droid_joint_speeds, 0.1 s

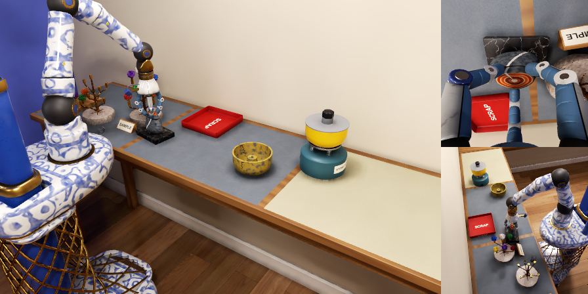R joints -26 19 -42 123 17 45 -71, 417 -71 961, -1 -1 -100, 72 69 -2, 38, tips 0 -25 146, 23 13 146, -26 15 147. Torso joints 549. Base. Camera -694 -1073 1631, 74 45 -50, 50 -86 -3

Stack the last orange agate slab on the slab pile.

[0.03, 0.01, 0.03, 0.08, 0.04, -0.17, -0.05, 0.83, 0.000, 0.000, 0.000, 0.000, 0.000, 0.000, 0.000, 0.000, 0.000, 0.000, 0.000, 0.000, 0.00]
